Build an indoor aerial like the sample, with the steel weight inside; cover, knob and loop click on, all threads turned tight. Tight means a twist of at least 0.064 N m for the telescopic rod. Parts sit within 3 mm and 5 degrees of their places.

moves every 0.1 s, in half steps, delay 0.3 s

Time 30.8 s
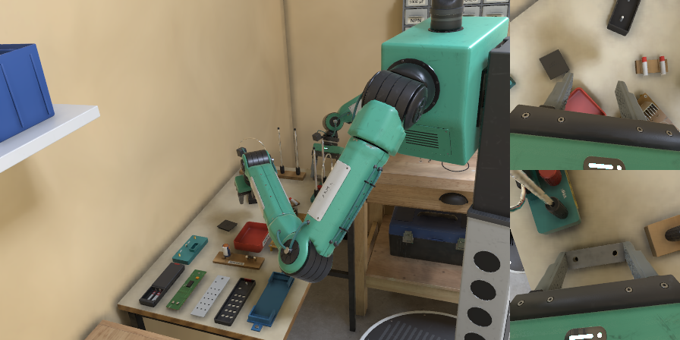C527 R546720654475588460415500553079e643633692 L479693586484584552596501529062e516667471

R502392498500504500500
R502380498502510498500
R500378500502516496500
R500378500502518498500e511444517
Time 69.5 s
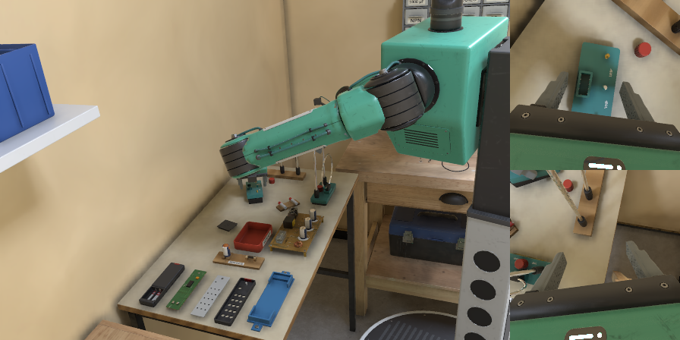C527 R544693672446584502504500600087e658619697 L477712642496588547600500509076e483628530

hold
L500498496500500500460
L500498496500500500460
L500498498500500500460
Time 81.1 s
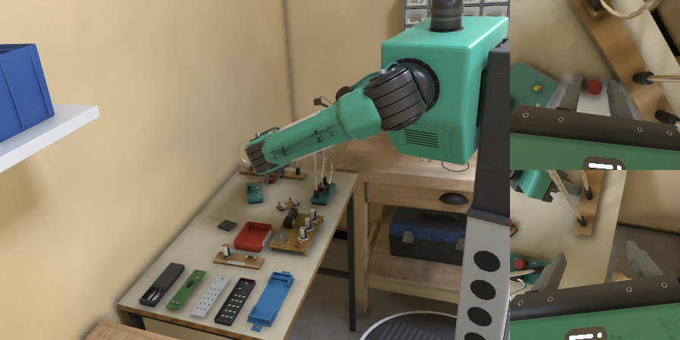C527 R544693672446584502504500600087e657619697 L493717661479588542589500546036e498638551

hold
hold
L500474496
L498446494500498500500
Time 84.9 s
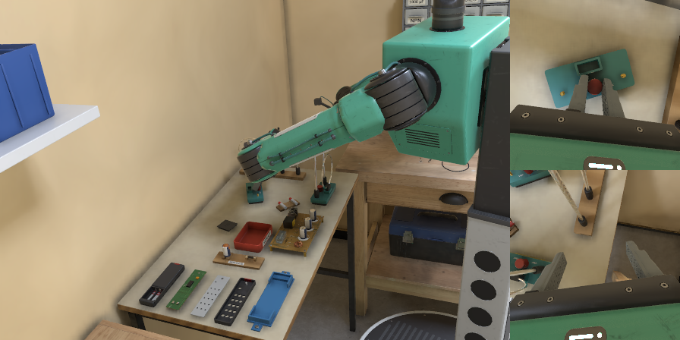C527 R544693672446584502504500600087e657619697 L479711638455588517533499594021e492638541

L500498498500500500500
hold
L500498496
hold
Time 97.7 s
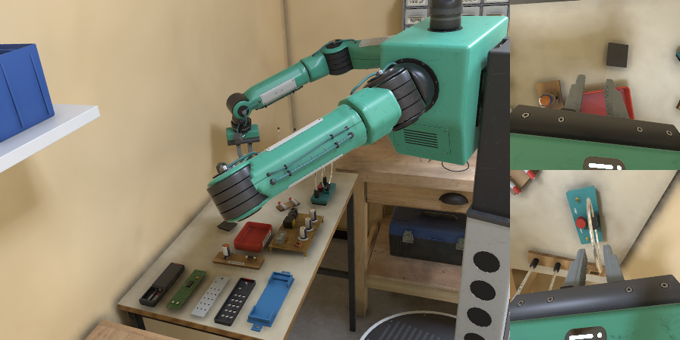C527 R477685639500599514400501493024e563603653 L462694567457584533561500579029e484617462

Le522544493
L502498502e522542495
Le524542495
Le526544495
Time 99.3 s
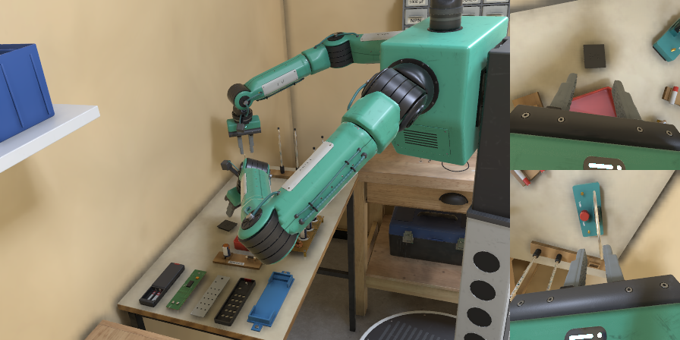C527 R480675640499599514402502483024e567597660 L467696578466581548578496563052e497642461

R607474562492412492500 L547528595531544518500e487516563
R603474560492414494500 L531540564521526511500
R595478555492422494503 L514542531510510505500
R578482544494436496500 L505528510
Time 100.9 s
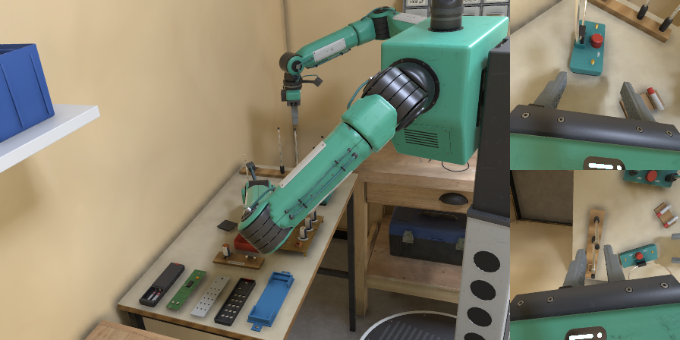C527 R524665667500600500490500401023e610587694 L482708613494557582600500507079e495650479

R502536498
R502518500e490508495
Re494498498
R502498498
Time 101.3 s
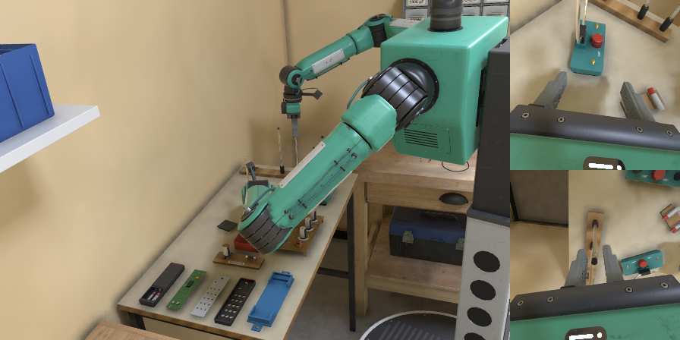C527 R523676666500600500490500401023e608593693 L482708613494557582600500507079e495650479

R504498498500500500477
hold
R502498500
hold
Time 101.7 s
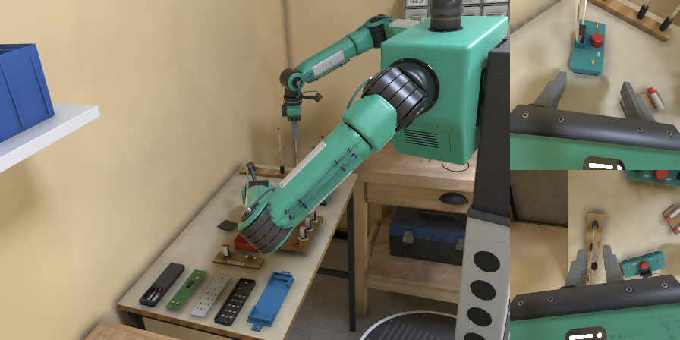C527 R523678666500600500490500401023e608594693 L482708613494557582600500507079e495650479

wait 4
R500500498
hold
hold
hold
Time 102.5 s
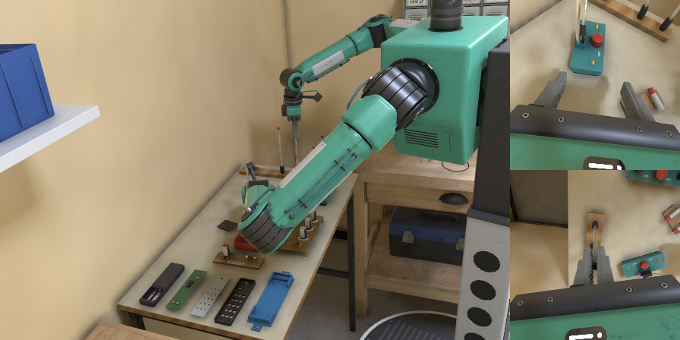C527 R523678666500600500489500401007e608594693 L482708613494557582600500507079e495650479

R502478498500496502500 L491510516
R500454496500494502500 L480520531500498502497
R487436485500492500500 L480522541
R472434468500488498500 L486524539498498500494
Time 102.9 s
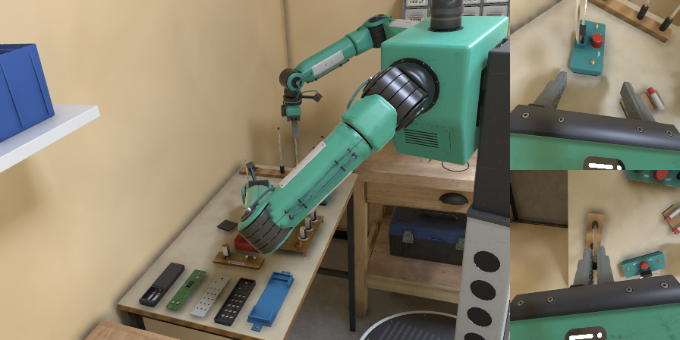C527 R523678666500600500489501401007e607594693 L482708613494557582600500507079e495650479

R447454443500486498500 L492524536
R428480424500488500500 L496520530500500500491
R418494416500488500500 L499510516
R417498413500488500500 L502502504500500500490
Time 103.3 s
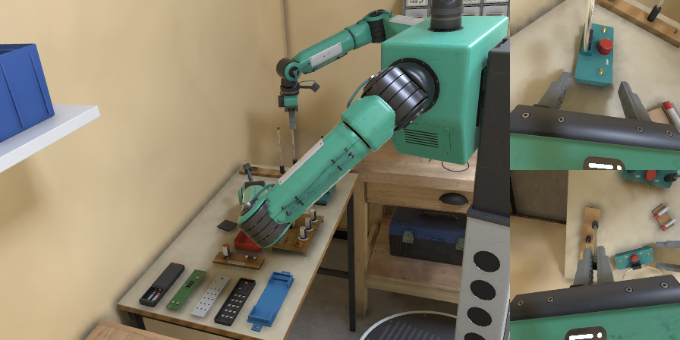C527 R520666663500600500496500400007e605588692 L478713621493557582600500508072e494652489

R418498416500486502500e408508427
R422500418500486502500e414508423
R430506426500488502500
R443516439500490502500 L504498498500500500493
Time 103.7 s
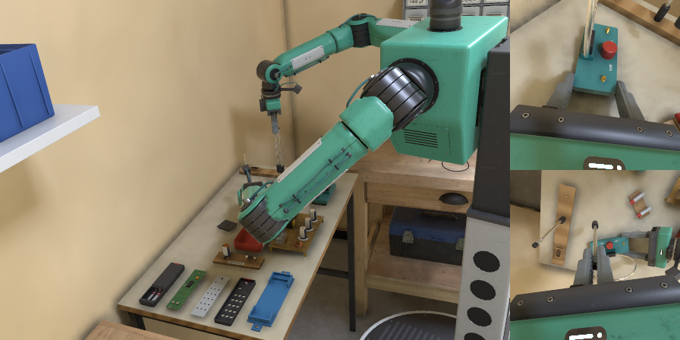C527 R502664646501600500506500400007e586589680 L477716625493557582600500508058e494653494

R464528462500490502500 L504500498500500500504
R483536481500492500500
R496524496
hold
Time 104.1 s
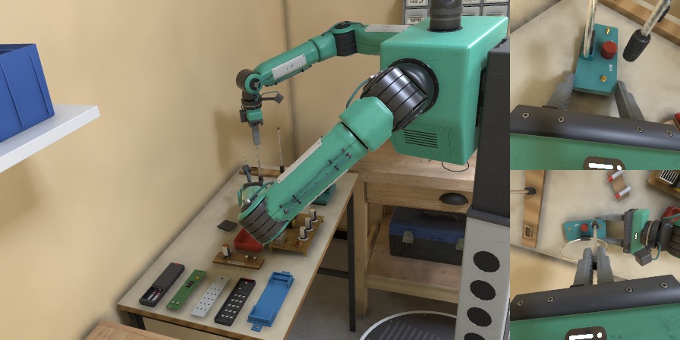C527 R486666629501600500515500401007e570592665 L477716625493557582600500508058e494653494

hold
hold
hold
hold
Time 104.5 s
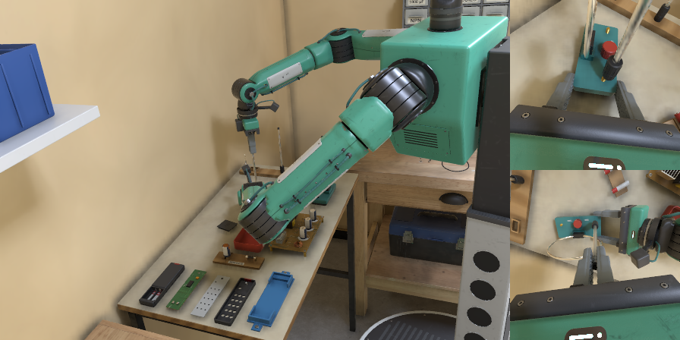C527 R484671627501600500518500402007e568595661 L477716625493557582600500508058e494653494

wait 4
R502504500500500502500
R500512502
R500512502
R502508500
R502506500
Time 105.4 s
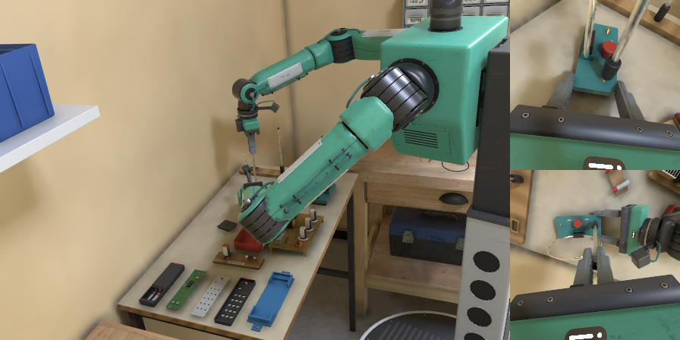C527 R484672627500600500518500402007e568595661 L477716625493557582600500508058e494653494

R504506500500508500500
R504504500500550502500
R504500500500594502500 L504500500
R502500500498612502500
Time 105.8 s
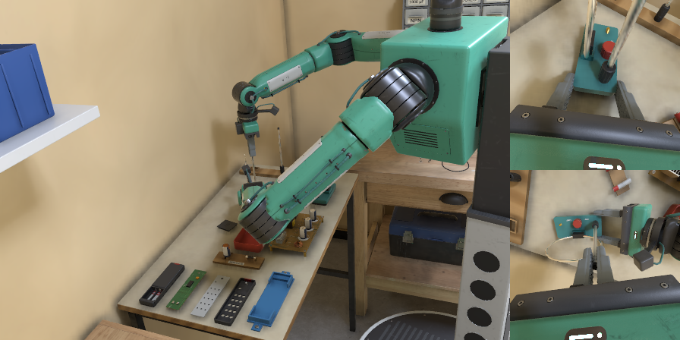C527 R483674627500600500518500402007e568597660 L477716625493557582600500508058e494653494

R502500500498618502500
R504500500500618502500
R504500500500618502500
R502500502498618502500e500494498
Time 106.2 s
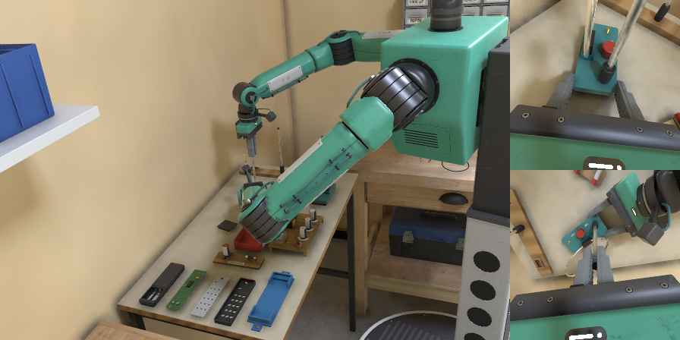C527 R483675627500600500461500408007e568597661 L477716625493557582600500508058e494653494

R502500502498618502500
R504500500500618502500
R504500500500618502500
R504500502500618502500
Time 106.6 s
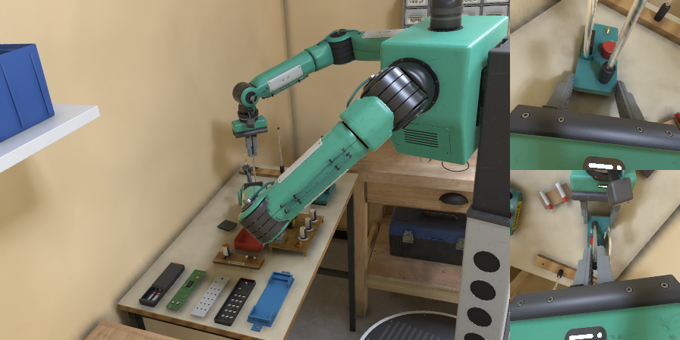C527 R483675627500600500401500483007e567596661 L477716625493557581600501508058e494653494

R504500502500618502500
R504500502500618502500
R504500500500618502500
R504502500500618502500
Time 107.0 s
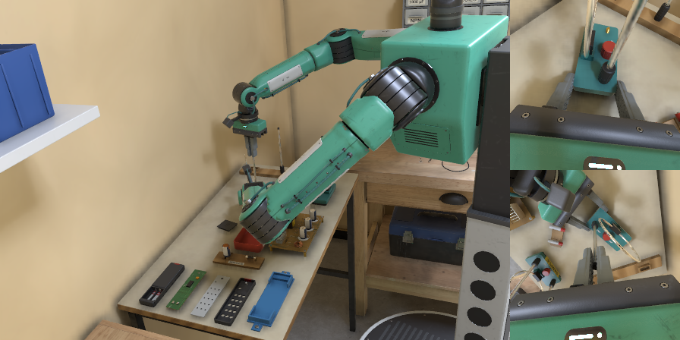C527 R483675627500600500425500566007e567596660 L477716625492557582600501508058e495653494

R504502500500618502500
R504502500500618502500
R502502500500618502500e496492494
R502502500500618502500 L504500500498498498500
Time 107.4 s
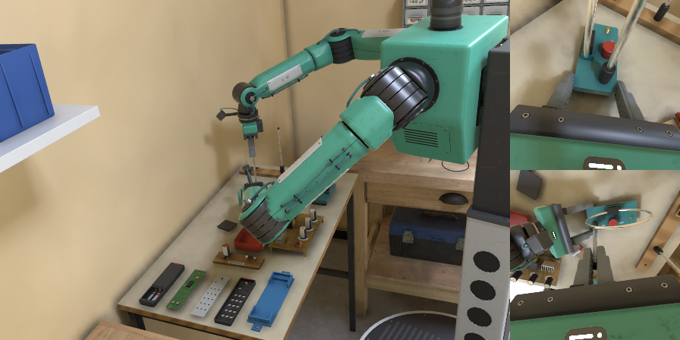C527 R483675627500600500492500600007e567595660 L477716625492557582600502508058e494653494

R504502500502618502500
R504502498500618502500 L504500500
R504502498500618502500
R504502500500618502500
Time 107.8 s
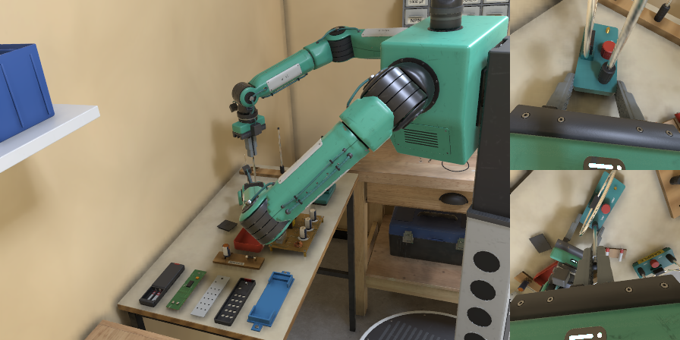C527 R483675627500600500573500569007e567594660 L477716625492557582600501509058e495653494

R504502500500618502500
R502502500500618502500
R502500498500610502500
R502498498500568502500
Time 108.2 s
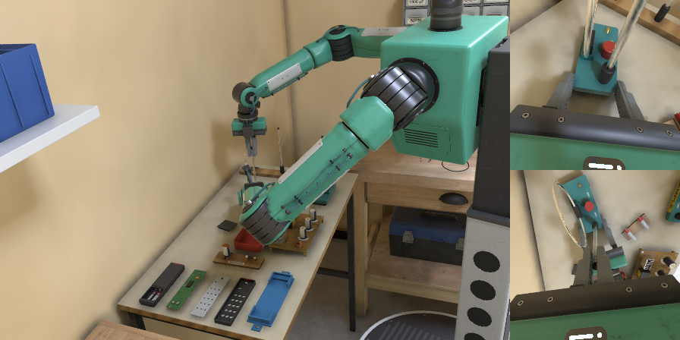C527 R483675627500600500597500476007e567593659 L477716625492557582600501509058e495654494

R502494498500524502500
hold
hold
R502496500500450500510
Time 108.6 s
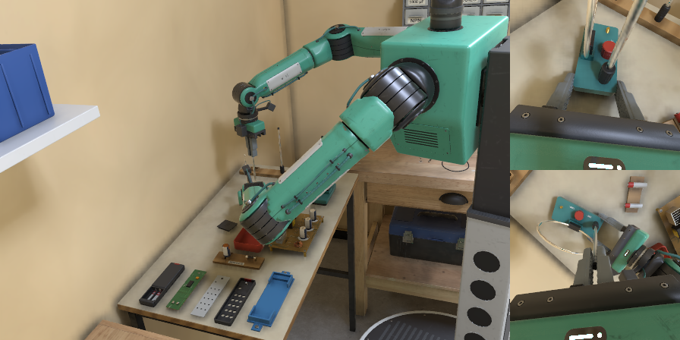C527 R483675627501600500564500423007e566592659 L477716625492557582600500509058e495653494

R502496500500400500500
R502498498500382500500
R504502500500382500500
R504502500500382500500
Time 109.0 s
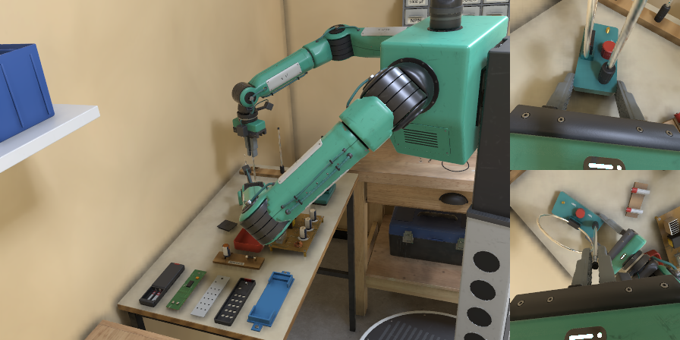C527 R483675627501600500574500432010e566592659 L477716625492557582600500509058e495653494

R502502500500382500500
R502500500502382500500
R504500500502382500500
R504498500500382500500
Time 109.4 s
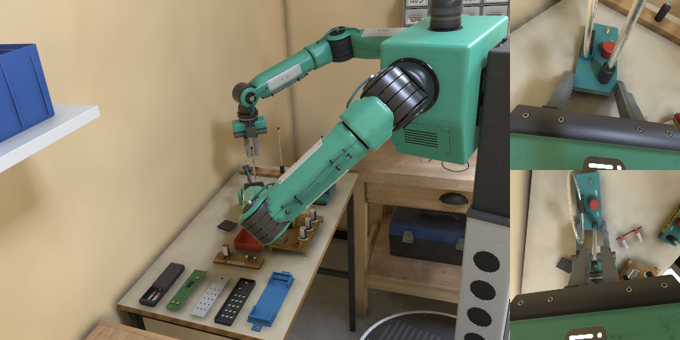C527 R483675627500600500597500526017e567594660 L477716625492557581600500509058e495654494

R504498500500382500500
R502498502500382500500
R502498500502380498500
R504498500502382498500
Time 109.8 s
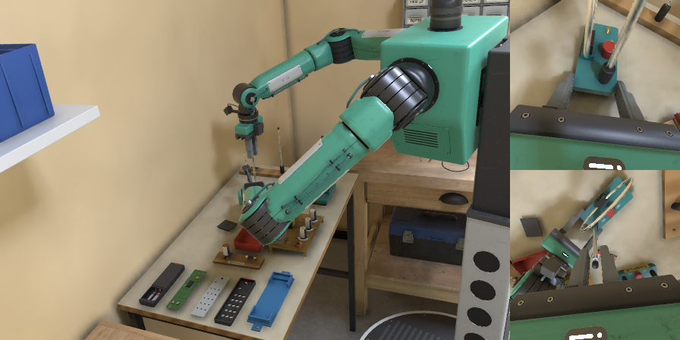C527 R483675627500600500541500591017e567595660 L477716625492557581600500509058e495654494

R504498500500382500500
R504498502500382500500
R502498500502380500500
R502498500502382498500
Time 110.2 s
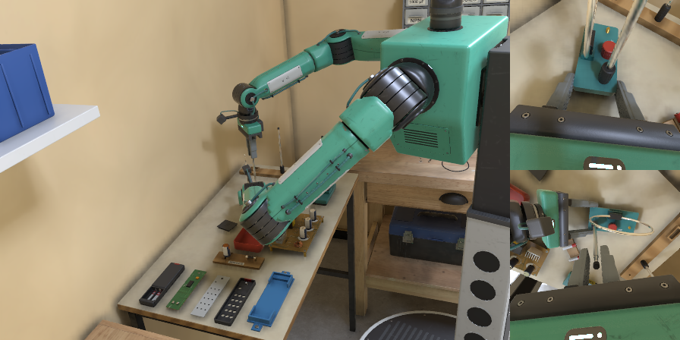C527 R483675627500600500455500589017e567596660 L477716625492557581600500509058e495654494

R504498500500382498500
R504498500500382498500e496502496
R504498500500382500500
R502498500502382500500
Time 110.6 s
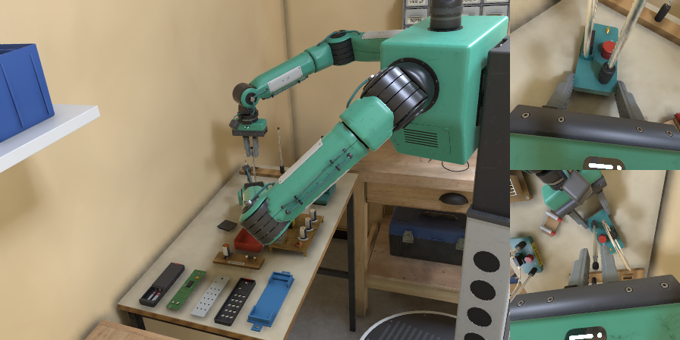C527 R483675627500600501405500531017e567597660 L477716625492557581600500509058e495654494

R502498500502380498500
R502498498500380498500
R504498500500382498500
R504498502502382500500
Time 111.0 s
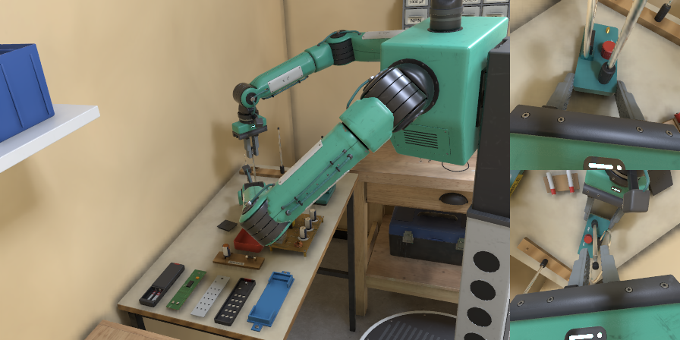C527 R483675627499600500423500437017e568597661 L477716625492557581600500509058e495654494

R504498500502390500500
R504498500500432500500
R502498500500474500500
hold
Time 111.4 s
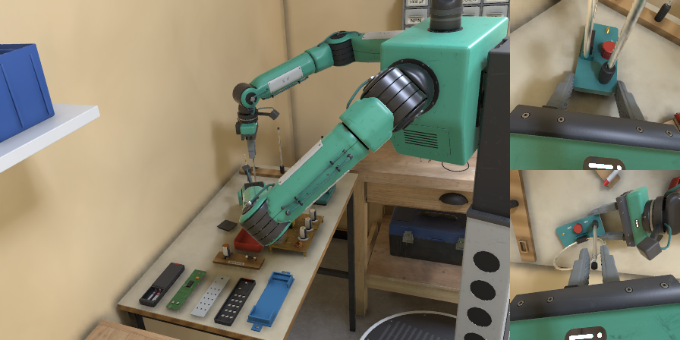C527 R483675627499600500500500400017e568598661 L477716625492557581600500509058e495654494

hold
R504498500500552500483
R504498502500600500500
R504500500498618502500e496496496
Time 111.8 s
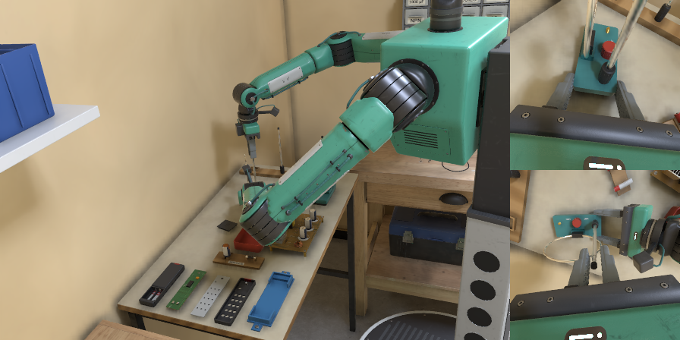C527 R483675627499600500521500402017e568598661 L477716625492557581600500509058e495654494

R504500500498618502500
R504500500500618502500
R504498500500618502500
R504500500498618502500
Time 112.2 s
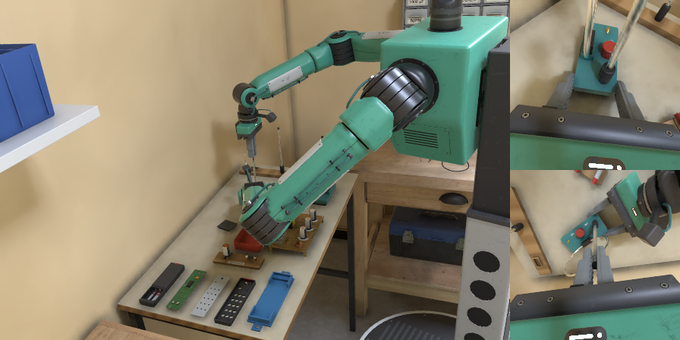C527 R483675627500600500453500412007e568597661 L477716625492558581600501509058e495654494

R504500502498620502500
R504500500498620502500
R504500500500618502500
R502500500500618502500
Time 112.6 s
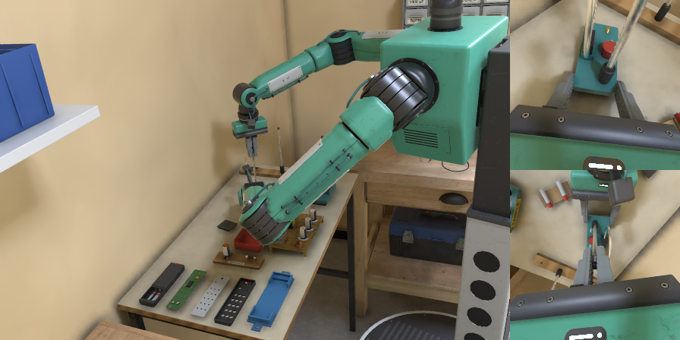C527 R483675627500600500405500470007e567597660 L477716625492558581600501509058e495654494

R502500500500618502500
R504500500500618502500e500498498
R504500500500618504500
R502500502500618504500
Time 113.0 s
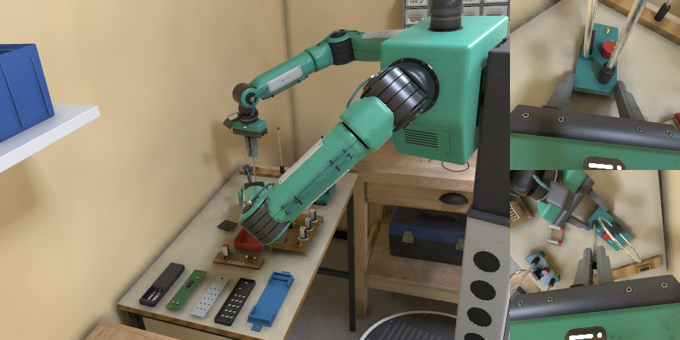C527 R484675627500600500424500565007e567597660 L477716625492558581600501509058e495654494

R502500502500620502500
R502500502500618502500
R504500500500618502500e496492496
R504500500500618502500
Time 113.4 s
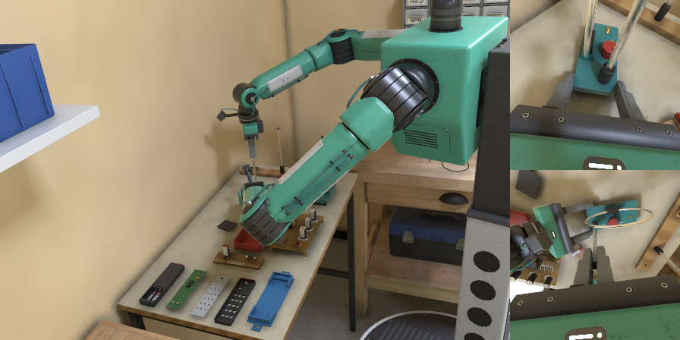C527 R484675627500600500503500600007e567596660 L477716625492558581600501509058e495654494

R504500500500618502500
R504500500500618502500
R504500502500620502500
R502500502500620502500
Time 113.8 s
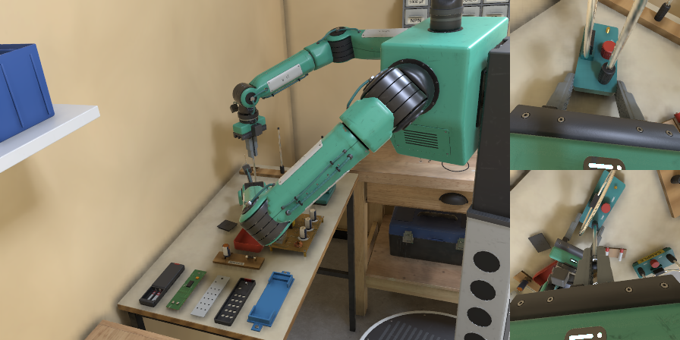C527 R484675627500600500580500561007e567594660 L478716625492558581600501509058e495654494

R502500500500618500500
R502500500500618500500
R504500500500610502500
R504500500500570502500
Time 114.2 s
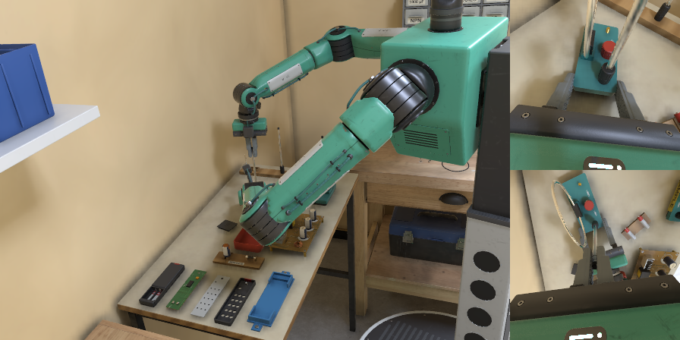C527 R484675627500600499597500475007e567593660 L478716625492558581600501509058e495654494

hold
R502500500502504500500
hold
hold
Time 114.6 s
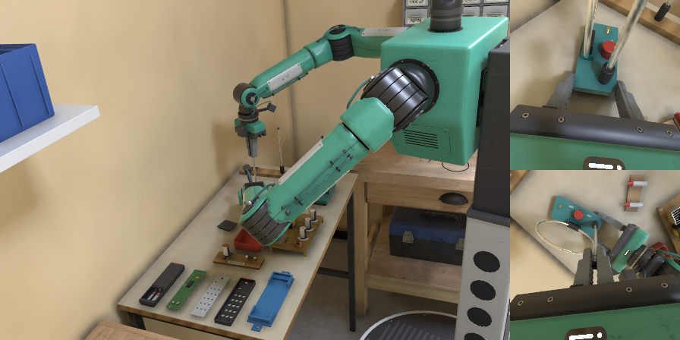C527 R484675627500600500563500422007e567592660 L478716625492558581600501509058e495654494

R504500502500450500510
R504500502502400500500
R504498500502382500500
R502496500502382500500
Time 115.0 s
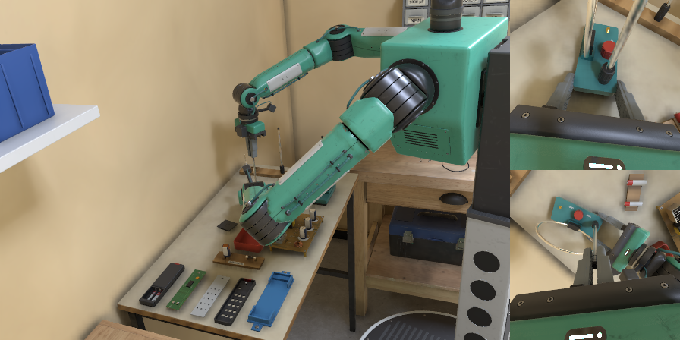C527 R483675627500600500566500425007e567592659 L478716625492558581600501509058e495654494

R502496500502382500500
R502498500502382498500
R504498500500382498500
R504498500500382500500
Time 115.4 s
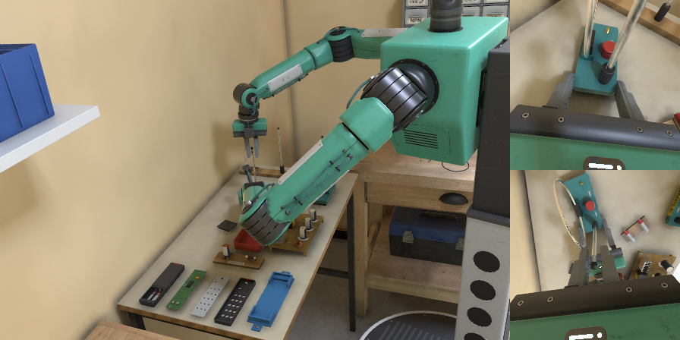C527 R484676627500600500600500492017e567594660 L478716625492558581600500509058e495654494

R502498502500380500500
R502498500502380500500
R502498500502382500500
R504498500502382498500e498502496
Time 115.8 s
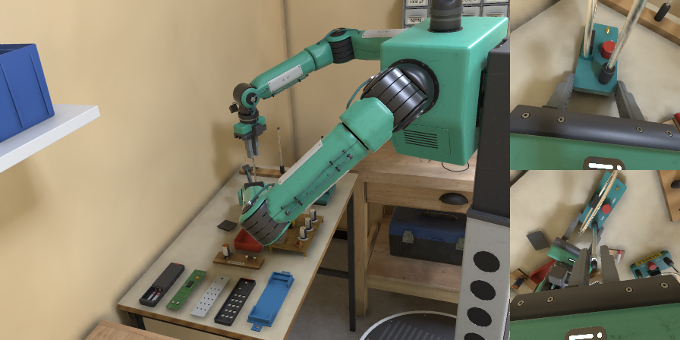C527 R484675627500600500569500572017e567595660 L478716625492558581600500509058e495654494

R504498500500382498500
R502498500500380498500
R504500502500380500500
R504498500500382500500
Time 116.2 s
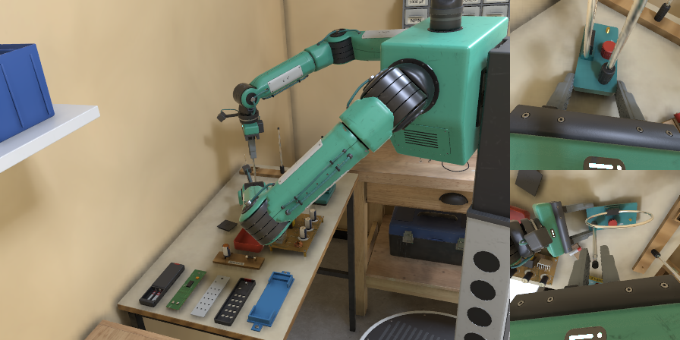C527 R484675627500600501476499597017e567596660 L478716625492558581600500509058e495654494

R502498500502382500500
R502498500502382500500
R502498500502382498500
R504498500500382498500
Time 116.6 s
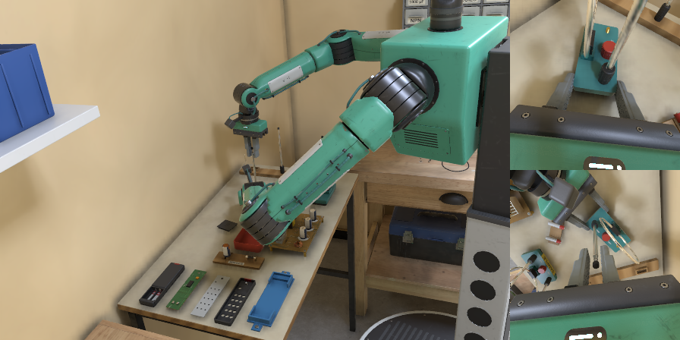C527 R484676627500600500409500541017e568597661 L478716625492558581600500509058e495654494

R504498498500382498500
R504498500502382498500
R502498500502380500500
R502498500500382500500
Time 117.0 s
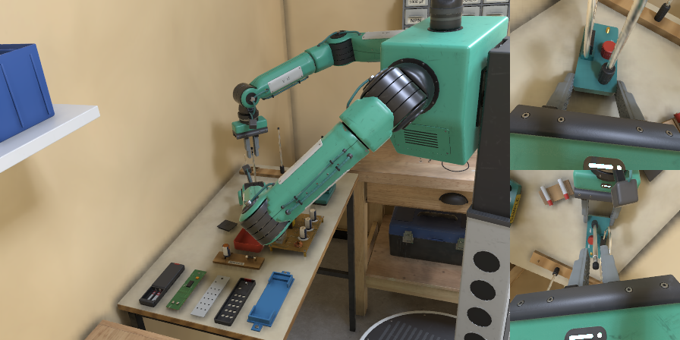C527 R484675627500600500410500455017e568597661 L478716625492558581600500509058e495654494

R504500502500382498500
R502498500502390498500
R502498500502430500500
R502498500500476500500
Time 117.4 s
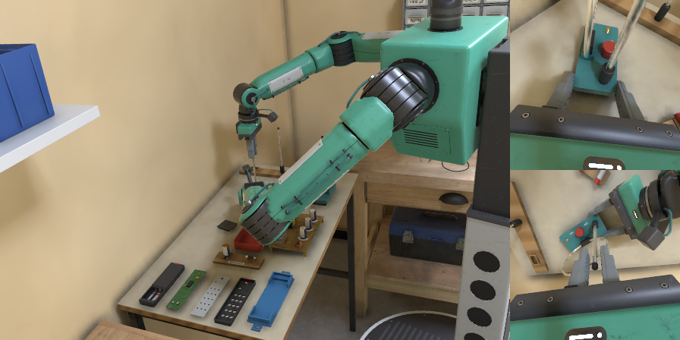C527 R484675627500600500479500402017e568598661 L478716625492558581600500509058e495654494

hold
hold
R504498500500550502483e494494496
R504498500500600502500
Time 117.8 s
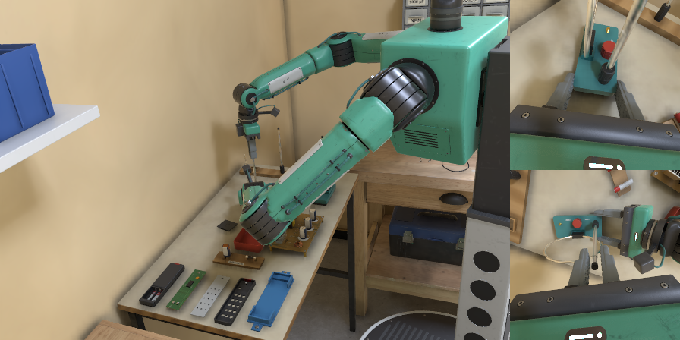C527 R484676627500600500521500402017e568598661 L478716625492558581600500509058e495654494

R504498500498618502500
R504498500498618502500
R504498500498618500500
R502498500498618500500
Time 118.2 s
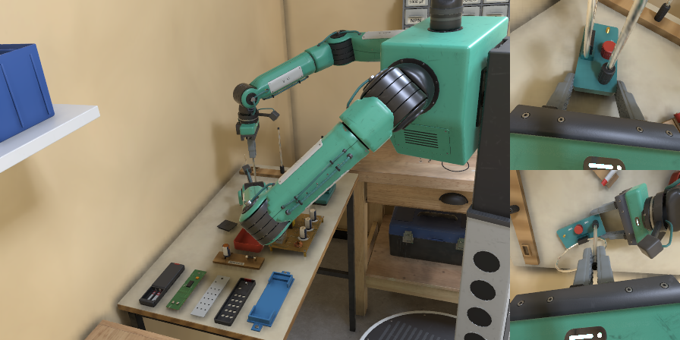C527 R484676627500600500474500404007e568597661 L478716625492558581600500509058e495654494

R504498500500618502500
R504498500500620502500
R504498502498618502500
R502498500498618502500
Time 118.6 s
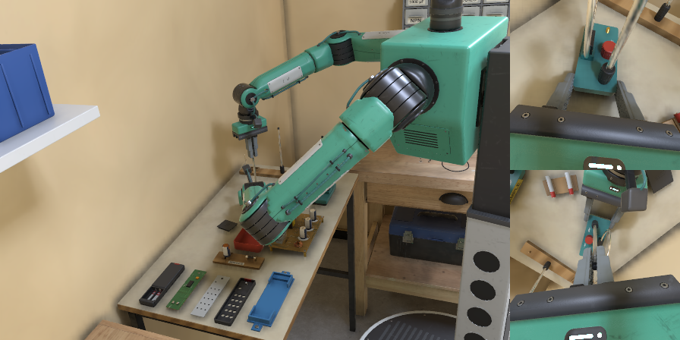C527 R484676627500600500414500450007e567597660 L478716625492558581600500509058e495654494

R502498500500618502500
R504498500500618502500
R504498502500618504500e496496498
R504498502500620504500
